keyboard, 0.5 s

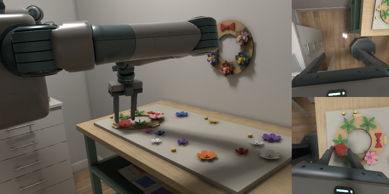R -121 344 1082, -15 97 20, 91 5 42, 59. L -522 127 1357, 0 100 0, 67 0 -74, 128. Base. Camera 401, -2 23 97, 100 9 0

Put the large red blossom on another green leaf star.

R> f10
